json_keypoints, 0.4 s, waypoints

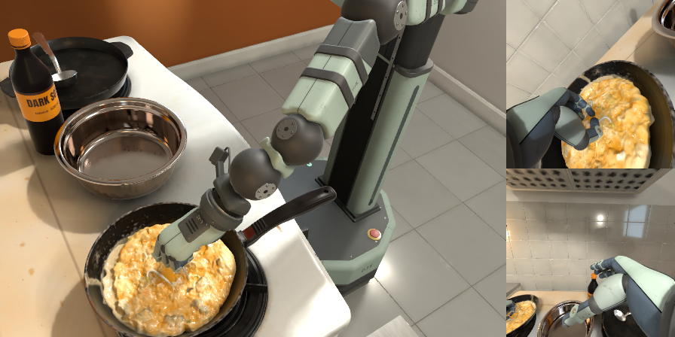R 497 -36 391, 46 68 -57, 89 -37 28, 81, tips 13 -10 103, 18 89 104, 3 90 105, -11 90 102. L 700 341 68, 4 -12 -99, -100 -1 -4, 0, tips 14 -29 90, 16 -45 92, 6 -37 57, -8 -35 51. Camera 857 721 695, -41 -56 -72, -85 52 8
{"right": {"points": [441.6, -117.5, 459.8, 452.6, -17.7, 377.0, 541.7, -55.0, 405.0], "thumb": [12.5, -10.3, 103.3], "index": [17.8, 89.0, 104.3], "middle": [3.3, 89.6, 105.3], "ring": [-10.6, 89.9, 102.2]}, "left": {"points": [694.7, 355.6, 186.8, 689.7, 341.0, 67.3, 709.7, 341.3, 68.1], "thumb": [14.3, -29.1, 90.1], "index": [15.9, -45.0, 91.6], "middle": [5.5, -36.6, 57.0], "ring": [-8.4, -35.0, 50.6]}}

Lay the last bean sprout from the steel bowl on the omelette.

{"right": {"points": [441.0, -118.2, 459.8, 452.2, -18.4, 377.1, 541.2, -55.7, 405.2]}, "left": {"points": [664.1, 343.9, 229.1, 675.3, 339.2, 107.9, 715.6, 340.0, 118.8], "thumb": [13.2, -13.4, 90.9], "index": [13.5, -62.8, 91.5], "middle": [5.5, -36.6, 61.1], "ring": [-8.3, -33.8, 55.2]}}
